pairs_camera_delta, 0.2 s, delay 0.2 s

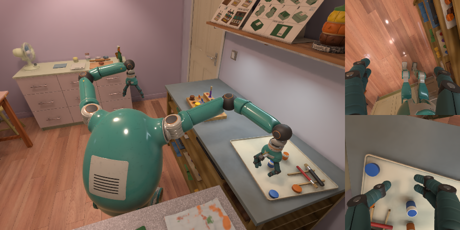R 450 265 879, -2 82 57, -50 -50 70, 47, tips 0 -32 145, 12 31 147, -12 32 146. L -296 -150 1360, -1 83 56, 98 13 -17, 126, tips 0 75 145, 12 -74 147, -12 -74 147. Base. Camera 796, 1 -83 -56

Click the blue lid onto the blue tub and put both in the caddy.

R: position x=+29 y=+65 z=-51 rotation rx=-0.3 ry=+8.1 rz=+4.7 grip=+1 thumb thumb_x=+0 thumb_y=-1 thumb_z=+0 index index_x=+0 index_y=+1 index_z=+0 middle middle_x=+0 middle_y=+0 middle_z=+0 | L: position x=+0 y=+0 z=+0 rotation rx=+0.0 ry=+0.0 rz=+0.1 | base forward=+0 left=+0 turn_left=+0.0
